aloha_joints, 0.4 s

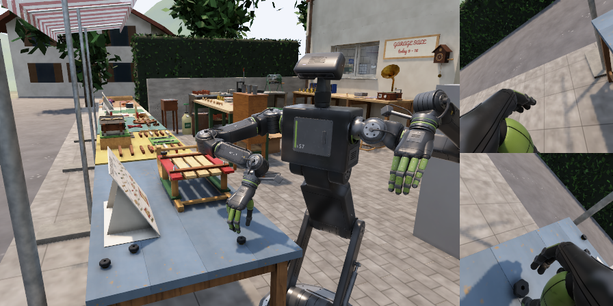R joints 77 32 -95 115 37 -83 92, 464 -70 69, 0 0 -100, 100 -5 0, 44, tips 15 17 124, 24 76 126, 6 76 125, -10 40 66, -22 39 60. L joints 19 83 15 122 86 -90 26, 383 385 311, 0 -1 -100, -100 9 0, 96, tips 15 12 123, 21 -106 124, 4 -106 125, -13 -107 122, -28 -104 102. Torso joints 452. Base. Camera 1264 529 592, -75 -61 -25, -63 78 0
[0.340, 1.446, 0.263, 2.121, 1.494, -1.569, 0.448, 1.00, 0.015, 0.012, 0.123, 0.021, -0.106, 0.124, 0.004, -0.106, 0.125, -0.013, -0.107, 0.122, -0.028, -0.104, 0.102, 1.336, 0.553, -1.666, 2.008, 0.645, -1.457, 1.602, 0.46, 0.015, 0.017, 0.124, 0.024, 0.076, 0.126, 0.006, 0.076, 0.125, -0.010, 0.040, 0.066, -0.022, 0.039, 0.060, 0.452, 0.000, 0.000, 0.000]

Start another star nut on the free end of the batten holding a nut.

[0.340, 1.446, 0.262, 2.121, 1.494, -1.569, 0.448, 1.00, 0.015, 0.012, 0.123, 0.021, -0.106, 0.124, 0.004, -0.106, 0.125, -0.013, -0.107, 0.122, -0.028, -0.104, 0.102, 1.328, 0.557, -1.669, 2.009, 0.635, -1.453, 1.604, 0.46, 0.014, 0.016, 0.124, 0.024, 0.076, 0.126, 0.006, 0.077, 0.125, -0.010, 0.040, 0.066, -0.021, 0.039, 0.060, 0.452, 0.000, 0.000, 0.000]
